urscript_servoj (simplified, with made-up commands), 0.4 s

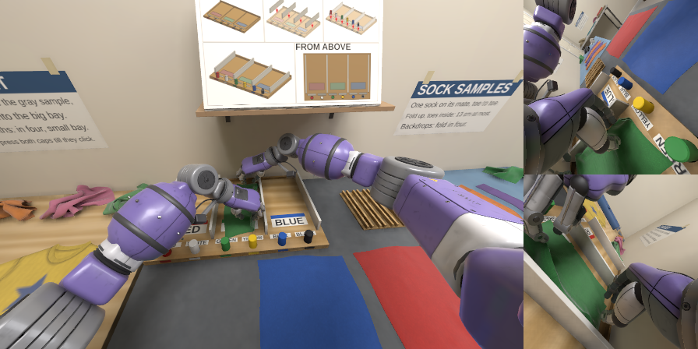R joints 94 49 -70 70 108 -43 -76, 665 -247 83, 43 0 -90, 31 94 15, 21, tips 15 29 124, 24 64 126, 6 65 125, -10 40 66. L joints 88 1 -62 72 72 -68 -62, 518 -174 69, 29 -12 -95, 38 92 0, 23, tips 15 -27 124, 23 -66 125, 6 -66 125, -10 -40 66. Torso joints 401. Base. Head -28 36. Camera 173 -41 496, 71 -38 -59, -47 -88 0
right: servoj([1.6456, 0.8624, -1.2235, 1.2133, 1.8814, -0.7546, -1.3188])
right: rq_move(199)
right: set_thumb([0.015, 0.029, 0.124])
right: set_index([0.024, 0.064, 0.126])
right: set_middle([0.006, 0.065, 0.125])
right: set_ring([-0.010, 0.040, 0.066])
left: servoj([1.5284, 0.0158, -1.0802, 1.2573, 1.2619, -1.1821, -1.0799])
left: rq_move(193)
left: set_thumb([0.015, -0.027, 0.124])
left: set_index([0.023, -0.066, 0.125])
left: set_middle([0.006, -0.066, 0.125])
left: set_ring([-0.010, -0.040, 0.066])
set_torso([0.401])
set_base([0.000, 0.000, 0.0000])
set_head([-0.4875, 0.6297])

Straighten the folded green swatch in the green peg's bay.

right: servoj([1.5816, 0.9253, -1.1110, 1.2840, 2.0262, -0.7872, -1.4347])
right: rq_move(200)
right: set_thumb([0.015, 0.028, 0.125])
right: set_index([0.024, 0.065, 0.125])
right: set_ring([-0.010, 0.040, 0.065])
left: servoj([1.5577, 0.0706, -1.0535, 1.4015, 1.2718, -1.2541, -0.9797])
left: set_thumb([0.015, -0.027, 0.125])
left: set_index([0.023, -0.065, 0.125])
left: set_middle([0.006, -0.066, 0.126])
